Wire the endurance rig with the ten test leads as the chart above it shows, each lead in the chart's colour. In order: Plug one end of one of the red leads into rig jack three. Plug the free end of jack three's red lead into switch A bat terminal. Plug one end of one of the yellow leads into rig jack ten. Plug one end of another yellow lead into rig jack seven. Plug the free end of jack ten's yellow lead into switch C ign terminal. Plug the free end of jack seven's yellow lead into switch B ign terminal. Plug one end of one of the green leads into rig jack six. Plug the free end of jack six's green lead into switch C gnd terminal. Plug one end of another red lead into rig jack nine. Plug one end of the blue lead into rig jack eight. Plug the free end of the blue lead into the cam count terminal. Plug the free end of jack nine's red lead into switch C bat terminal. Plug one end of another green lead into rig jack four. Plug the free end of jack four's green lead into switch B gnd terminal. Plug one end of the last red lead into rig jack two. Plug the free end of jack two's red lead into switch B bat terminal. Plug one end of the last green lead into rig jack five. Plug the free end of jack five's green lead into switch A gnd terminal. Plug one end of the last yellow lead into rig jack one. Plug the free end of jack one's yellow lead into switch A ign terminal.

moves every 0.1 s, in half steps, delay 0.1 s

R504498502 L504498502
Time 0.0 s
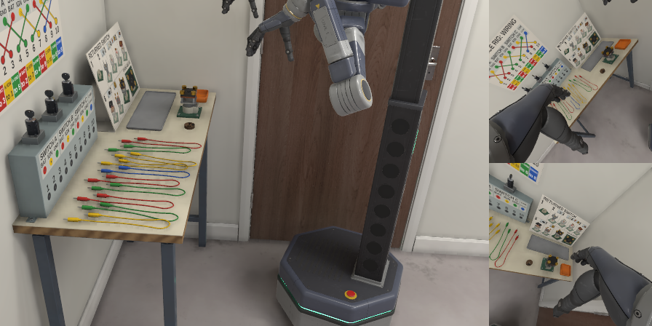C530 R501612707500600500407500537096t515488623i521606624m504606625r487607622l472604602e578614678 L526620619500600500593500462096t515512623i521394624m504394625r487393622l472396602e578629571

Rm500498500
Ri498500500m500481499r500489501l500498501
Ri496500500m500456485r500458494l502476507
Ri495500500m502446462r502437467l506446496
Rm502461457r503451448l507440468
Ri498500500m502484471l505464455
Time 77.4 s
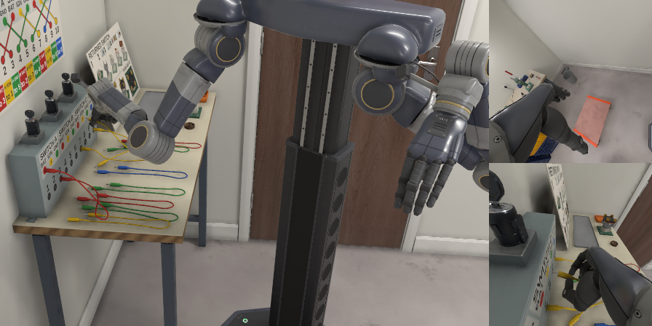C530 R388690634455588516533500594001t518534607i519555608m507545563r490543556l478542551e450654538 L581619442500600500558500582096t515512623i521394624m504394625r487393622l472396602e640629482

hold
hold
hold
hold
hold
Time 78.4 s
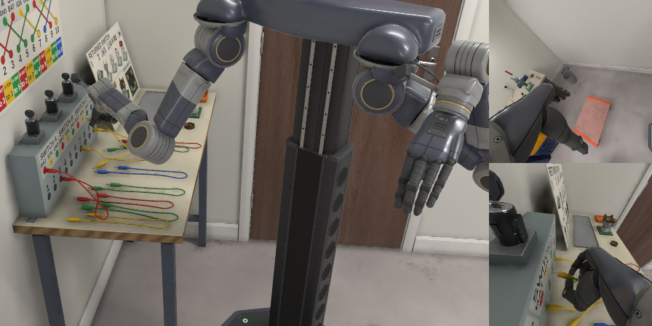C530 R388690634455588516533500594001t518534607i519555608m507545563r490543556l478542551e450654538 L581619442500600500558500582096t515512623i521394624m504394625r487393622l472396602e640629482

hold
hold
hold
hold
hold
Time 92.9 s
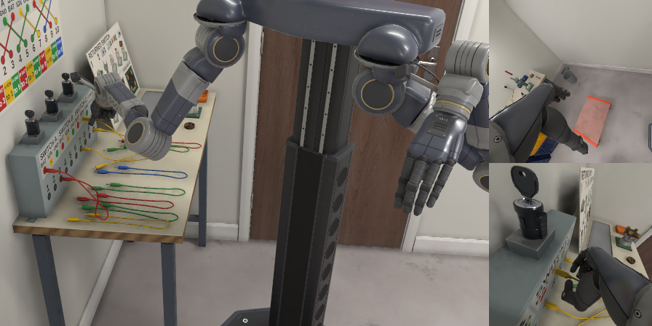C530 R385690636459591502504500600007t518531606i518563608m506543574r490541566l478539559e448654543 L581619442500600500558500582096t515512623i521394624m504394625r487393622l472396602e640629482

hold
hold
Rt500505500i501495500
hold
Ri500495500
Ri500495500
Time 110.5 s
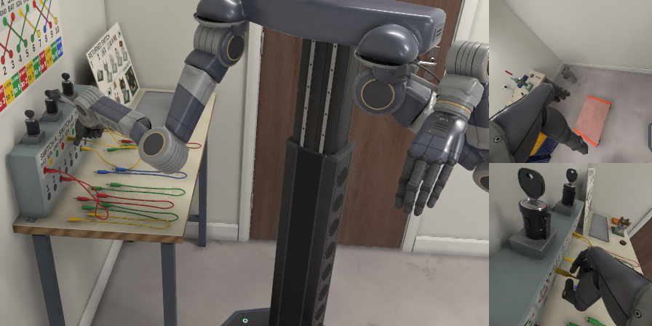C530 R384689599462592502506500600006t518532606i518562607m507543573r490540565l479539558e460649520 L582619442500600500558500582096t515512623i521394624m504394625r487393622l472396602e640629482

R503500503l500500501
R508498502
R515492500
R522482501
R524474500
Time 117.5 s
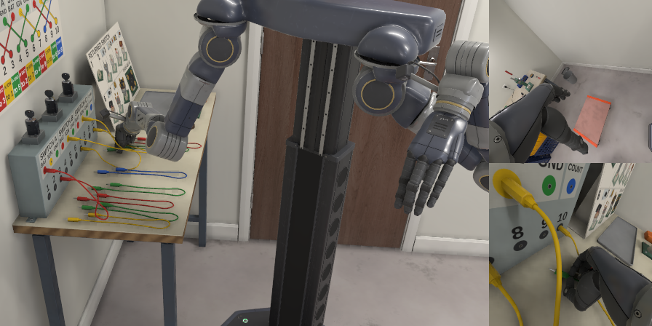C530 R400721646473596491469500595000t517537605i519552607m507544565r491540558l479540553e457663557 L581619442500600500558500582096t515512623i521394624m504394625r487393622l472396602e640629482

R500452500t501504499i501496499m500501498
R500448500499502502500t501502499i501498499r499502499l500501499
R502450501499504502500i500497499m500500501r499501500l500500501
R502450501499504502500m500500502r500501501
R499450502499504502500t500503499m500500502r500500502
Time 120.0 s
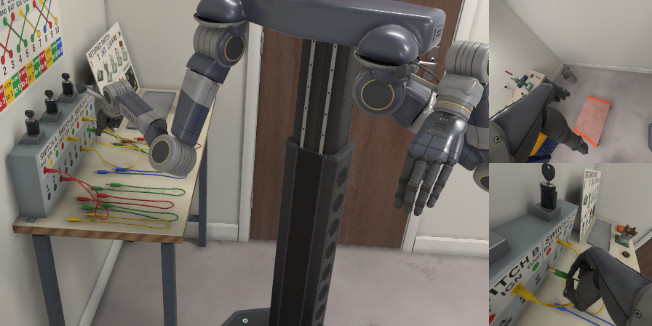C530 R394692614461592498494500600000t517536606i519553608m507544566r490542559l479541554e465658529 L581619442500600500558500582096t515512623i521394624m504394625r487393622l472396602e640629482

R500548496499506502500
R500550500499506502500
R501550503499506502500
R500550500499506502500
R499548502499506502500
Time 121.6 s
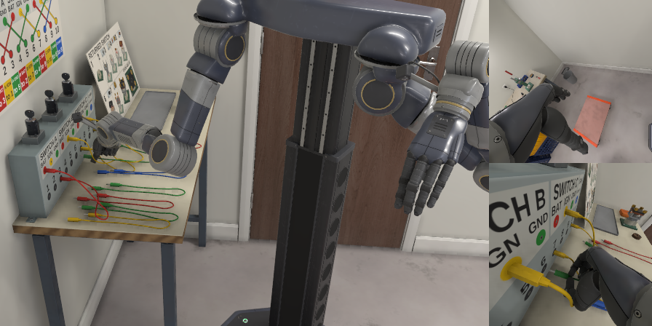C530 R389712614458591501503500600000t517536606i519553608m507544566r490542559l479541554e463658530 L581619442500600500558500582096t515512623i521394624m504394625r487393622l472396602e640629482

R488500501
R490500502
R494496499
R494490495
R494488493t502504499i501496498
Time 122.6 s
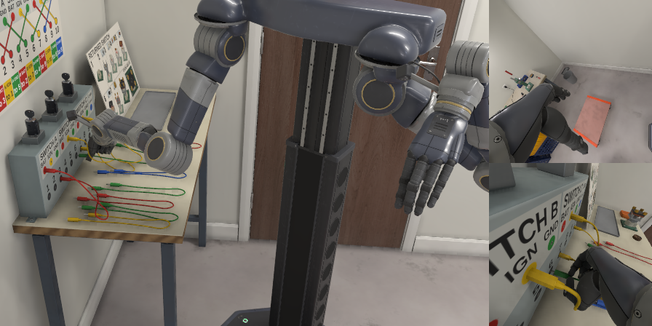C530 R386710613458591501504500600000t517537606i519553609m507544565r490543558l478541552e462656530 L582619442500600500558500582096t515512623i521394624m504394625r487393622l472396602e640629482

R494500499t501508496i502491494
R487498499t502511494i503489492
R480498495i503488492
R478498494m500501499l500500499
R476498495r500500499
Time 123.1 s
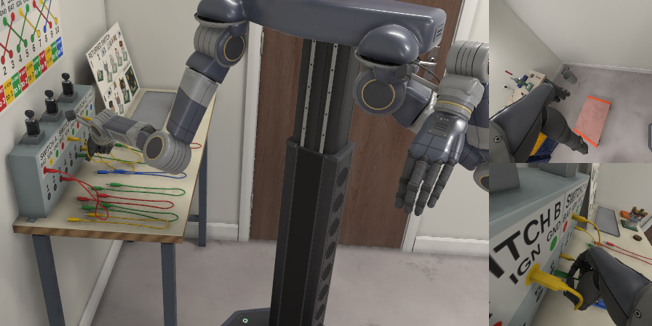C530 R385710612459591501504500600000t517537606i519553608m507545563r490543557l478542552e460656530 L582619442500600500558500582096t515512623i521394624m504394625r487393622l472396602e640629482

R471498496
R468498494
R471498496
R477496494
R487496494
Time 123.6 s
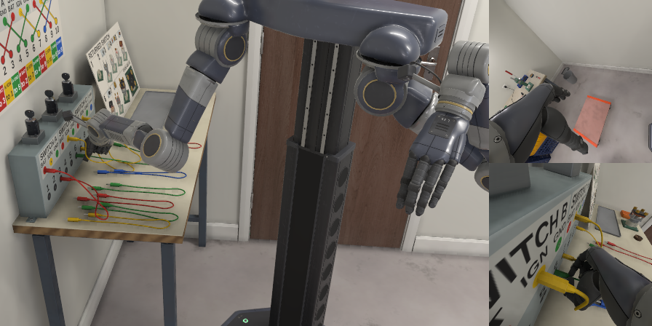C530 R384711613459591502504500600000t517537606i519553608m507545563r490543556l478542551e459655530 L582620442500600500558500582096t515512623i521394624m504394625r487393622l472396602e640629482

R497496497
R499496497
hold
hold
hold
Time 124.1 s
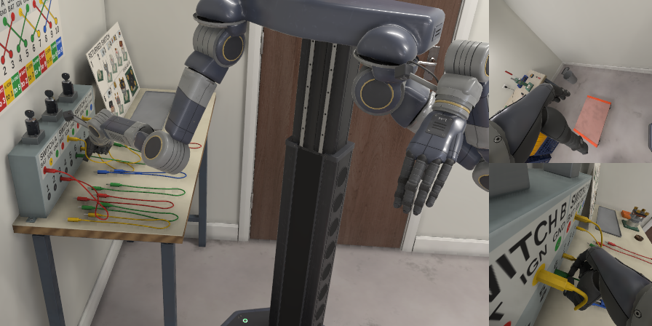C530 R384710612459591501504500600000t517537606i519553608m507545563r490543556l478542551e460656530 L581619442500600500558500582096t515512623i521394624m504394625r487393622l472396602e640629482

R502498501500500500500
hold
hold
hold
hold
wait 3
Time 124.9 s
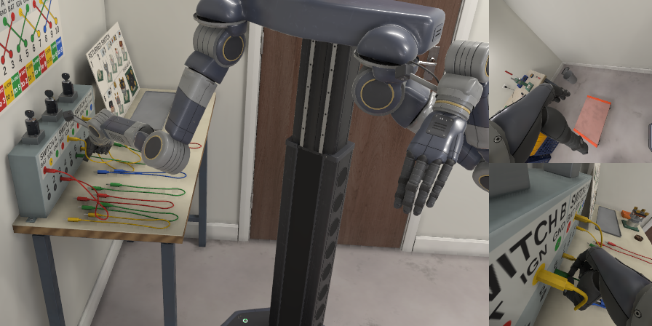C530 R384710612459591501504500600000t518537606i519553608m507545563r490543556l478542551e460656530 L581619442500600500558500582096t515512623i521394624m504394625r487393622l472396602e640629482

hold
R500498500t501507496i502494495m500499503r500499502l500499501
R498498499t500500499i500503498m500497506r500499504l501498505
Rt500495500i499508499m499499508r500498508l501497506
Rt499494501i498508500m499500506l501499507
Rt500494501m500501506r500500504
Rm500500503r500500502l500500502
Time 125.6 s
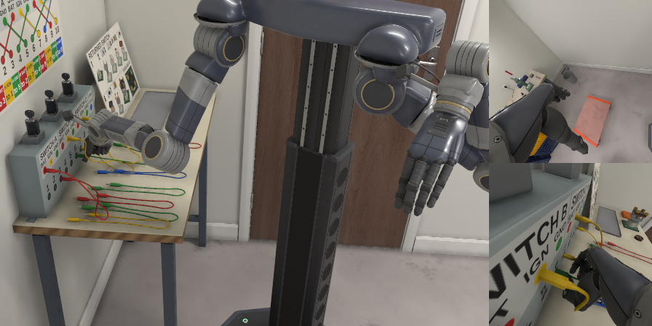C530 R384710612458591501504500600005t517532607i518562608m506544572r490541564l479539559e460656530 L581619442500600500558500582096t515512623i521394624m504394625r487393622l472396602e640629482

Rt500498500m500500502r500500502l500500501
R504498502i500499500
R511496501
R517492501
R522482501t500501500
R523474502
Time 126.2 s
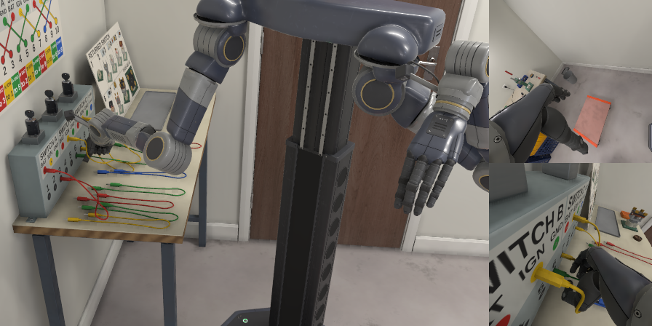C530 R386709612459591501504500600007t517530606i518562608m506544574r490540566l479539560e463656529 L581619442500600500558500582096t515512623i521394624m504394625r487393622l472396602e640629482

R515482500t500502500
hold
hold
hold
hold
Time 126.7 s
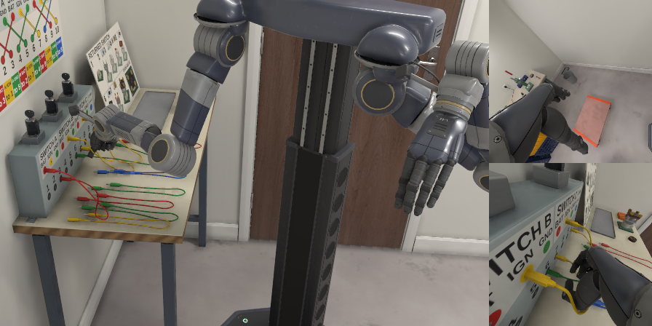C530 R389706611459591501504500600005t517532607i518562608m506544574r490540566l479539560e464657528 L581619442500600500558500582096t515512623i521394624m504394625r487393622l472396602e640629482

R514482502t500504500i501495500
R526460501500504500500
R522434501500512500500i500495500
R513422506500520500500t500502500i500495500
R514440531500522500500i500495500
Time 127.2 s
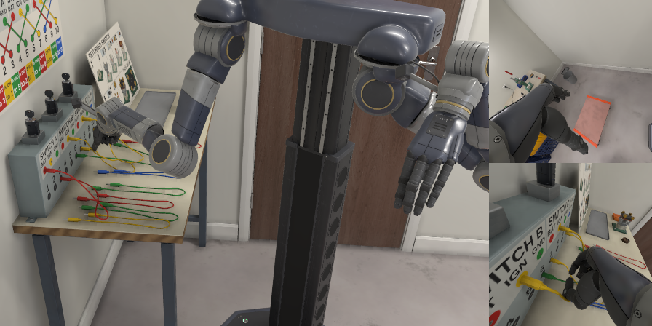C530 R392695612458591504510500600000t517536607i518556608m506544574r490540566l479539560e463653524 L582619442500600500558500582096t515512623i521394624m504394625r487393622l472396602e640629482

R517468558500522500500t500502500i501495499
R521498578500524500500t500503500i501495499
R525522584500524500500t500504500i500498500
R525536584499522502500t500505500e460498543
R526538582501522503500t500501499i500498499
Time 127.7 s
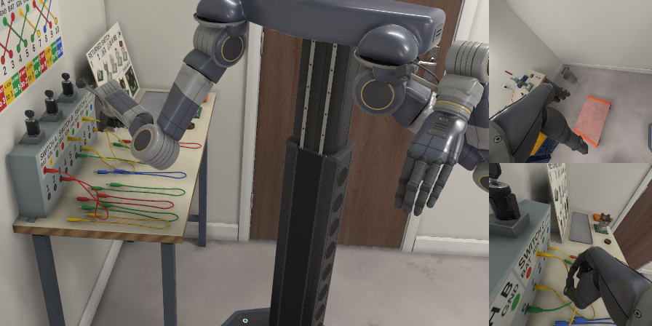C530 R398692629460591513531500595000t517539607i519551609m506544574r490540566l479539560e451651532 L581619442500600500558500582096t515512623i521394624m504394625r487393622l472396602e640629482

R526540578502524501500t501502498i501497498m500500498r500500498l500500498
R524546577500524500500m500500497r500500497
R523550574500524500500m500500497r500500497l501500497
R521552569502524501500m500500497r500500497
R515554549502522501500m500500497l500501498
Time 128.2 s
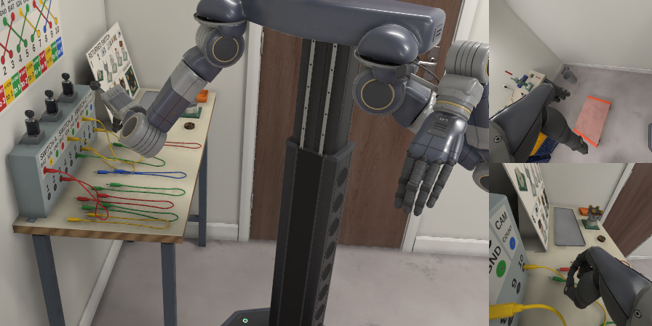C530 R404705651464591521552500586000t518540607i520551608m506544571r490540563l479539557e443652548 L581619442500600500558500582096t515512623i521394624m504394625r487393622l472396602e640629482

R508554526500522500500r500501498
R503542508500524500500l500501499
R502524501502522501500
R501510498502514501500
Ri500496498
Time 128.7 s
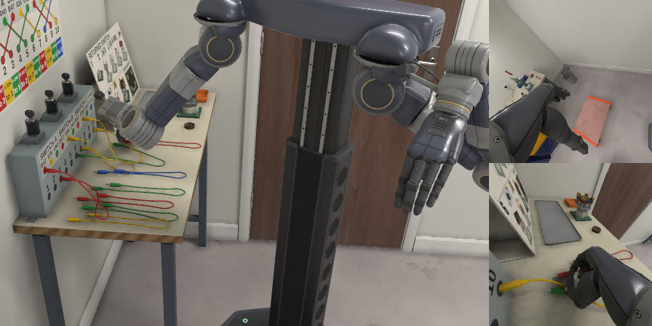C530 R406716656469590529568500573000t518540607i520551608m506544568r490541561l479540555e442652555 L581619442500600500558500582096t515512623i521394624m504394625r487393622l472396602e640629482

R502500501t501506497i501493496
Rt501510494i502490493m500500498r499500499l500500499
R502500501t501511493i502490493r499500498l500500498
R503508497496498498500t501507495i501495495m500501500r499500500l501500500
R504514491495498496500t500499499i499504499m500501503r500499503l500500502
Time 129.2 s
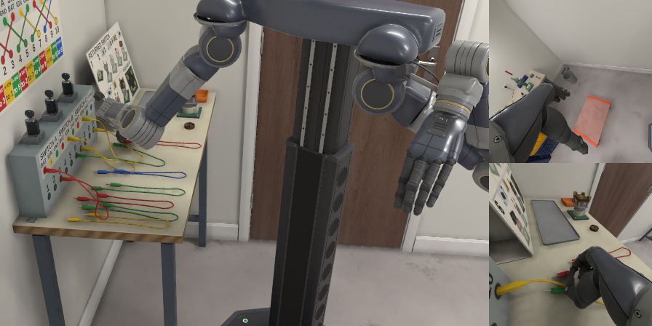C530 R406717656469591528568500573000t518540606i520550607m506544567r490541559l479540554e442652555 L581619442500600500558500582096t515512623i521394624m504394625r487393622l472396602e640629482

R495514487495498496500t500494500i498510500m500500504r501498504l500500503
R483510484495496496500t500493501i499510501m500500504r501498504l500500503
R484512486495496496500r500500502e489492504
R490518493495498496500m500500502r500500502l500500502
R496518498m500500502r500501501
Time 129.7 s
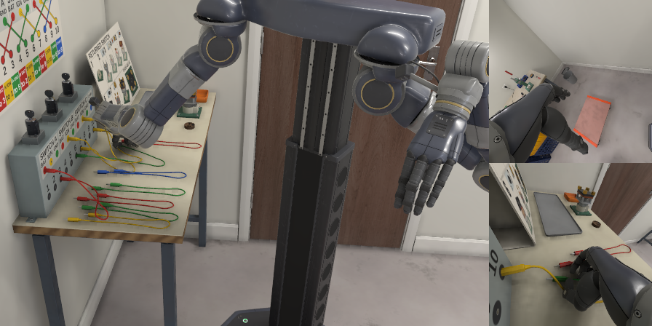C530 R403721652473593524566500575004t518534606i518561607m506544572r490539565l478540558e440651556 L581619442500600500558500582096t515512623i521394624m504394625r487393622l472396602e640629482

R500514500t500499500r500501501l500499501
R502508501l501499501
Rm500499501
Rt499499501i499500501
hold
Rt499503501i500497501
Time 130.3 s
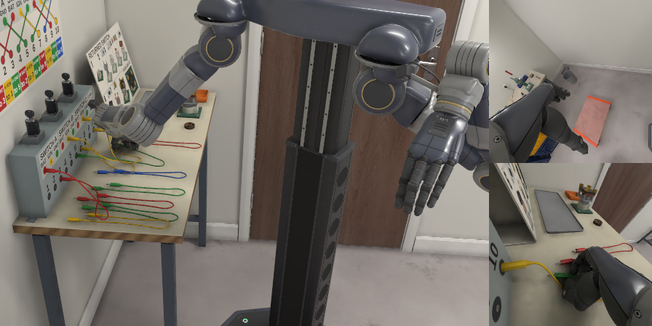C530 R403722652473593524566500575004t518533606i518561607m507543574r490540566l479539560e440651557 L582619442500600500558500582096t515512623i521394624m504394625r487393622l472396602e640629482

Rt499504501i500496501
Ri501495500
Ri501495500
Rt499502500i500495500
Ri499500500
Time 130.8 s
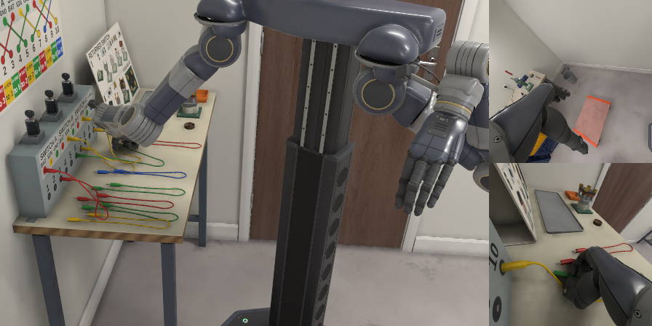C530 R403722652473593524566500575000t518537606i519555608m507543574r490540566l479539560e440651557 L582620442500600500558500582096t515512623i521394624m504394625r487393622l472396602e640629482

Rt499500499i500498499
Rt500502498i501496498m500500498r500500498l500500498
Rt500505497i501493497m500500497r500500497
Rm500500497l501500497
Rm500500497r500500497
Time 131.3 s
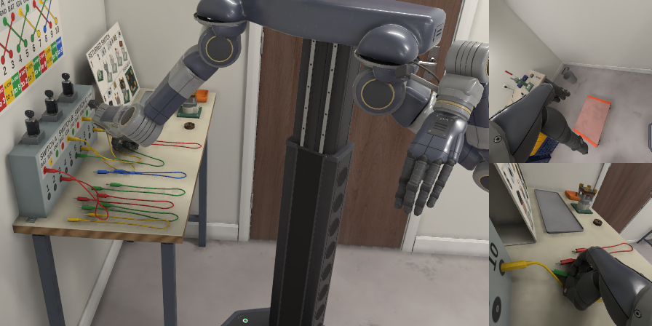C530 R403722652473593524566500575000t518537605i519553607m507543572r490540563l479539558e440651557 L581619442500600500558500582096t515512623i521394624m504394625r487393622l472396602e640629482

Rm500500497r500500497l501500498
Rm500500497r500500497l500500498
R503504499t500506497i501494497m500500497r500500497l500500498
R514500489t501509496i502491496m500500497l500500498
R524492480t501510495i502491495m500500497r499501498l500501498
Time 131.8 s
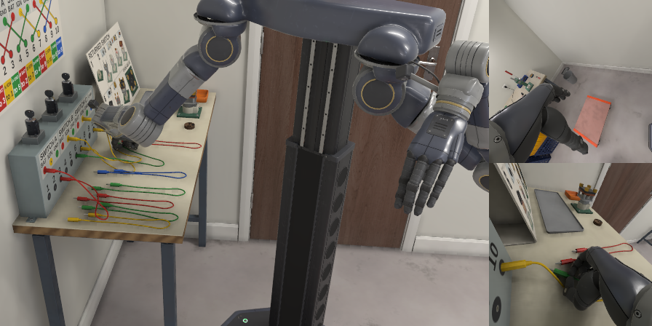C530 R403722652473593524566500575000t518537605i519553607m507543567r491540559l479540554e441652556 L581619442500600500558500582096t515512623i521394624m504394625r487393622l472396602e640629482

R523476480500494500500i502491495m500500497r499501498l500501498
R517460486502490501500t500508497i501494497m500501498
R508452493501488503500t500505498i501496498m500501498r500501498l500501498e505496465
R500450496501486503500m500501499e497490472
R495450498501486503500r500502499
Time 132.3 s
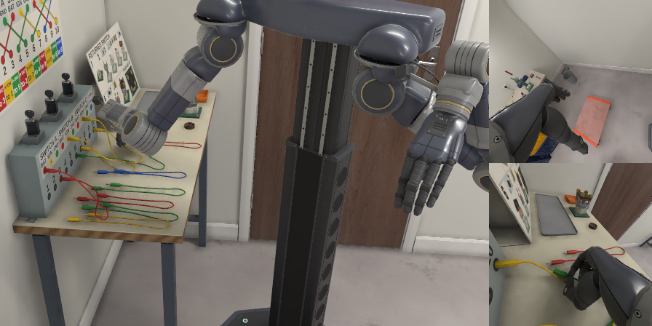C530 R407713647470593522561501580000t518537606i519553608m507544563r490541556l478541551e444652546 L581619442500600500558500582096t515512623i521394624m504394625r487393622l472396602e640629482

R493450497501486503500
R494450495502486501500
R494448495502486501500
R491448496501486503500
R486452496501488503500
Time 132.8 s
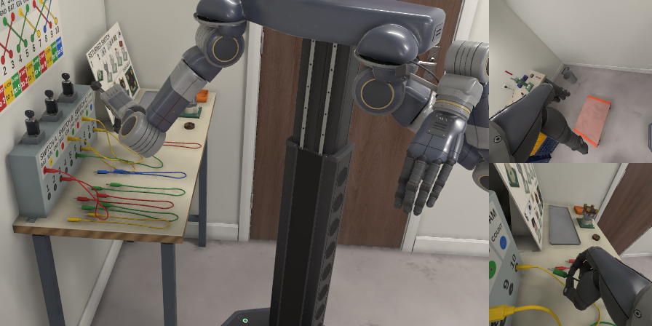C530 R405699646466592519549500587000t518537606i519553608m507545563r490543556l478541551e444650541 L581619442500600500558500582096t515512623i521394624m504394625r487393622l472396602e640629482

R477460498501488503500
R464470501501486503500e482486501
R456484504501486503500
R454494503501488503500
R466500502501490503500
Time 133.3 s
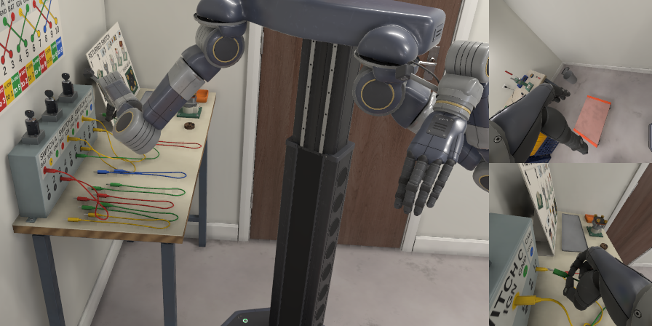C530 R396691645461591515538500593000t518537606i519553608m507545563r490543556l478541551e440647542 L581619442500600500558500582096t515512623i521394624m504394625r487393622l472396602e640629482

R479500503502492501500
R492500503500494500500
hold
hold
R500500504500492500500
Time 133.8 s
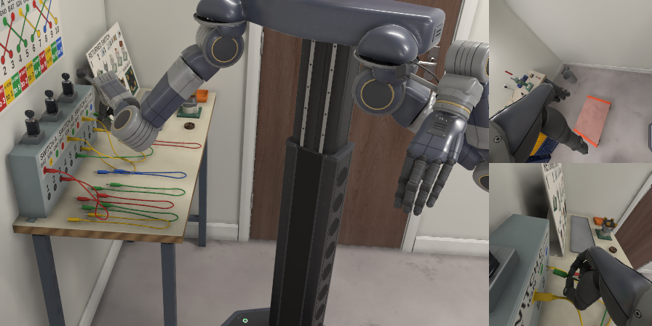C530 R392691645460591514533500594000t518537606i519553608m507545563r490543556l478541551e439647543 L581619442500600500558500582096t515512623i521394624m504394625r487393622l472396602e640629482

R497500507500482500500
R496502509500480500500
R494502508499482502500
R493500506499488502500
R492498503
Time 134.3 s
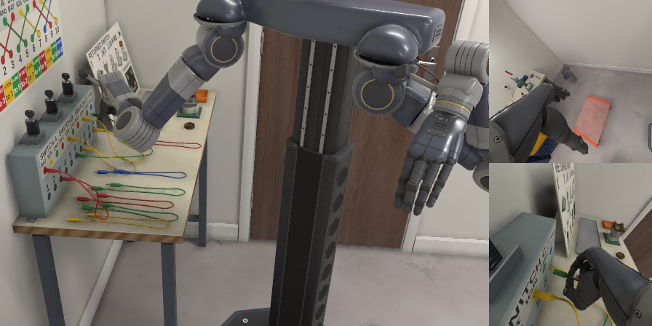C530 R390691646458591507519501598000t518537606i519553608m507545563r490543556l478541551e440649546 L581619442500600500558500582096t515512623i521394624m504394625r487393622l472396602e640629482

R490500502
R488500501
R488496501i501494497
R489492504t501507497
R489490504t502508496i501492496
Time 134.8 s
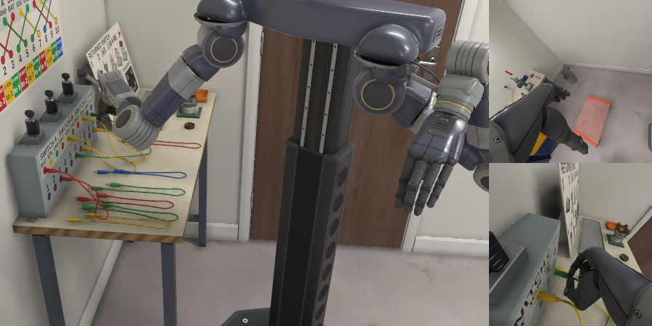C530 R388691647458591507518501598000t517537606i520553608m507545563r490543556l478541551e439648547 L582619442500600500558500582096t515512623i521394624m504394625r487393622l472396602e640629482

R494492504t502509495i501491495
R495494502t503510494i502490494
Rt503512494
Ri501489493
hold
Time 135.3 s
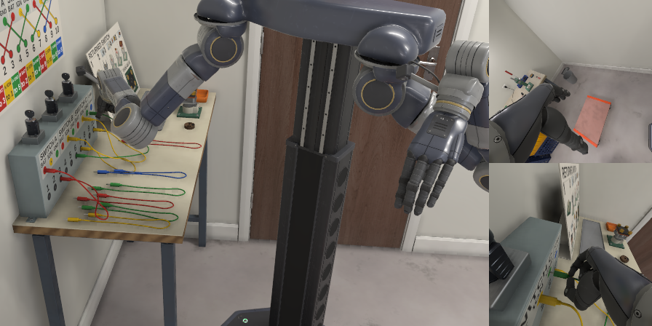C530 R388690647458591507518501598000t516537606i519552608m507545563r490543556l478541551e438647547 L582619442500600500558500582096t515512623i521394624m504394625r487393622l472396602e640629482

hold
R489500499
R481500498
R479500497
R477498496
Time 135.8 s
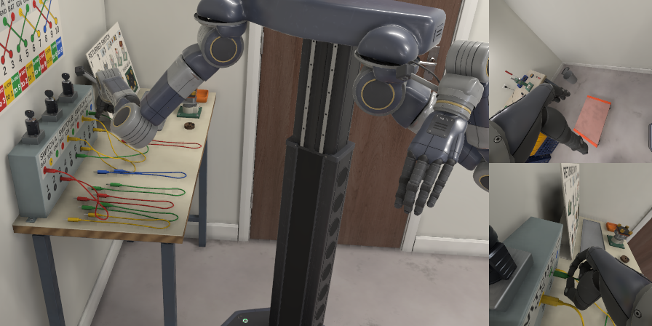C530 R387690648459591507518501598000t516538606i520553608m507545563r490543556l478541551e438647547 L582619442500600500558500582096t515512623i521394624m504394625r487393622l472396602e640629482

R473498496
R469498495
R469498495
R477500496
R491500496
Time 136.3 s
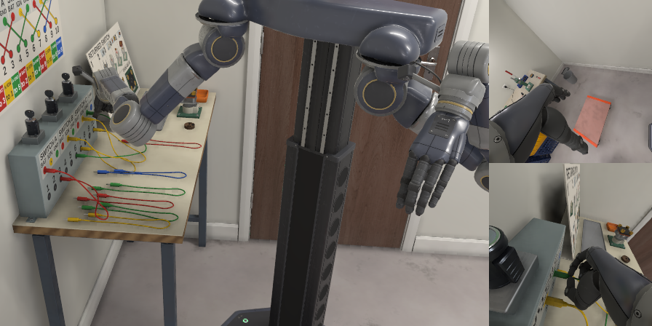C530 R385690648459591507519501598000t516538606i520553608m507545563r490543556l478541551e437646548 L582619442500600500558500582096t515512623i521394624m504394625r487393622l472396602e640629482

R502500496
R503502497
hold
hold
hold
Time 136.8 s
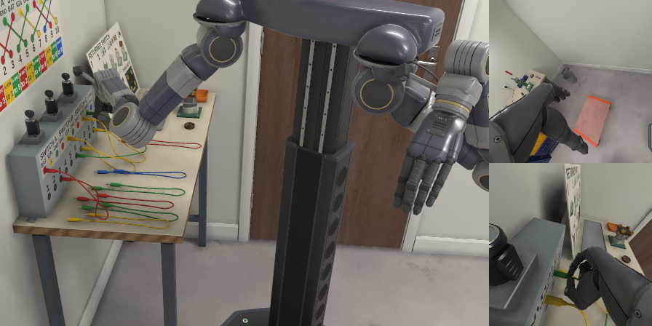C530 R386690647458591507518500598000t516538606i520553608m507545563r490543556l478541551e438647547 L581619443500600500558500582096t515512623i521394624m504394625r487393622l472396602e640629482

hold
R498500499t502507496i500493495m500500502r500499502l500499501
Rt501500499i499501498m500499507r500499503l501499503
Rt501494501i498508500m499499507r500498508l501498507
Ri499509500r500499505l500499505
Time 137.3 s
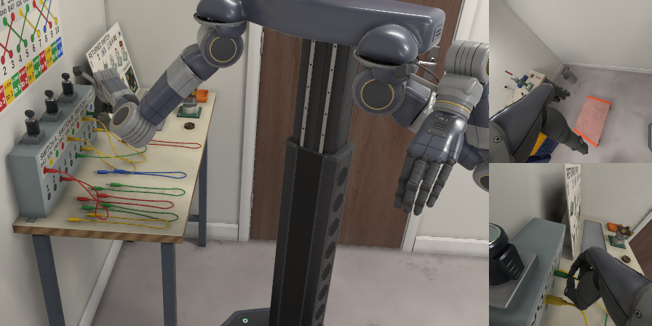C530 R385690647458591507518501598000t517537606i519556607m507543569r490541560l479540554e438647547 L581619442500600500558500582096t515512623i521394624m504394625r487393622l472396602e640629482

Rt501495500i499508500m500500502
Ri500503500m500500502r500500502l500500502
Rm500500502
Ri500499500m500500502r500500502
Rm500500502r500500502l501500501
R504498502i500499500m500500502
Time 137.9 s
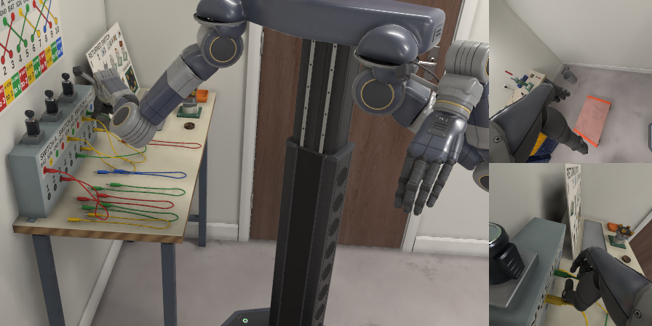C530 R385690647458591507518501598005t518533606i518562608m506543573r490541565l479539559e438647547 L581619442500600500558500582096t515512623i521394624m504394625r487393622l472396602e640629482

R509496500l500500501
R515492500e502498492
R522482501e501498489
R526474501e502498490
R518482499
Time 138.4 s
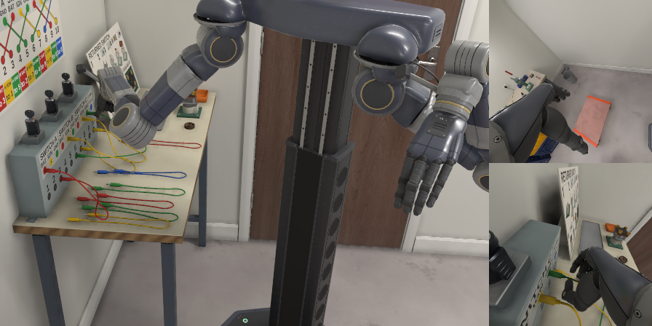C530 R390686647458591507518500598006t518532606i518562608m506543574r490541566l478539560e438647545 L581619442500600500558500582096t515512623i521394624m504394625r487393622l472396602e640629482

hold
hold
hold
R521498507501496498500i500501500
R543500513500494496500
R556524526501490494500
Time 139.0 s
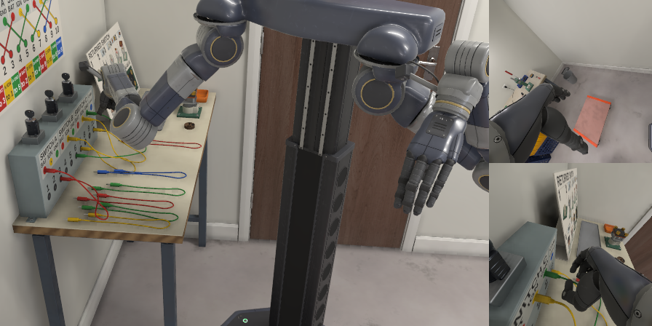C530 R393685648459591507516500599006t518532606i518562608m506543574r490541566l478539560e440648546 L581619442500600500558500582096t515512623i521394624m504394625r487393622l472396602e640629482

R559548538499484493500
R561560544500484491500
R557562544500484491500
R552566539500482491500
R547568532500482491500
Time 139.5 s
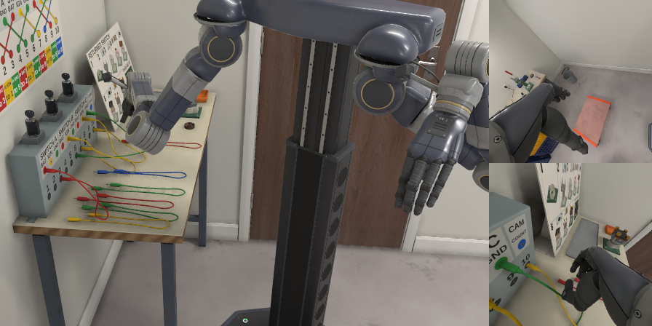C530 R409700658466594501502500600006t518532606i518563608m506543574r490541566l478539560e448657557 L581619443500600500558500582096t515512623i521394624m504394625r487393622l472396602e640629482

R530568520500484491500
R512562508500484491500
R501544503502484492500
R499526502502486492500
R500512500500492496500
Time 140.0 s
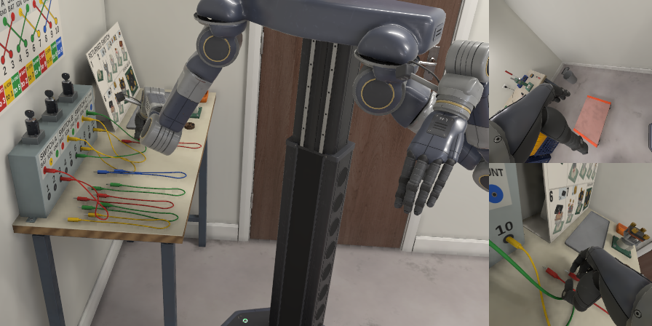C530 R414715661474597496486500599006t518532606i518563608m506543574r490541566l478539560e453661563 L581619443500600500558500582096t515512623i521394624m504394625r487393622l472396602e640629482

hold
hold
hold
R488506497
R476516495501502498500
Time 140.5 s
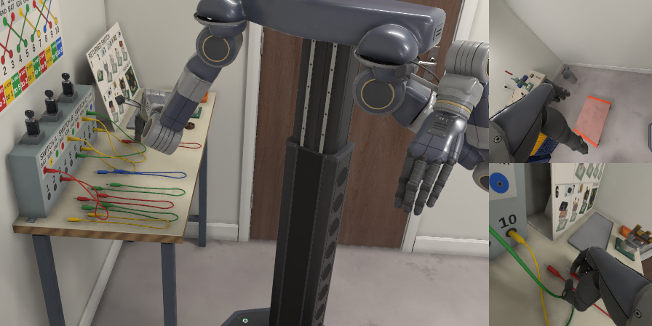C530 R413717661476597496484500599006t518532606i518563608m506543574r490541566l478539560e453660563 L582619443500600500558500582096t515512623i521394624m504394625r487393622l472396602e640629482

R477524496500504500500
R484526497500504500500
R494522499
R497514501
R502508501
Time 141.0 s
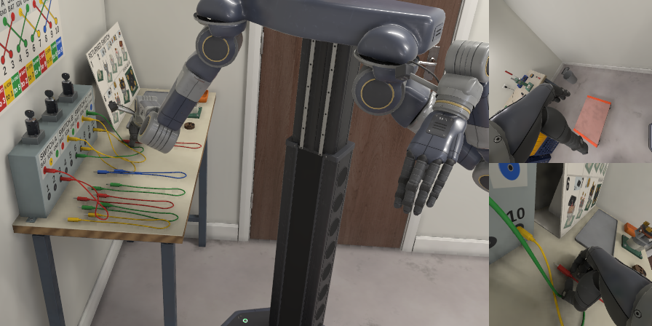C530 R409722660476597496486500599006t518532606i518563607m506543574r490541566l478539560e451659564 L581619442500600500558500582096t515512623i521394624m504394625r487393622l472396602e640629482

Rt499499501
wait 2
Rt499504501i500496501
hold
Ri500495500
Rt499503500i500495500
